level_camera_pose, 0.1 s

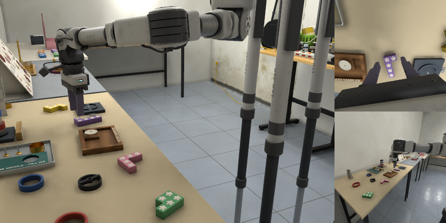R -296 338 980, 0 100 0, -58 0 82, 57. Base. Camera 392, 0 33 94, 100 1 0
R426584495500600500442500582057 B500500500

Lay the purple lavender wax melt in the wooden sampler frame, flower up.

R426586495
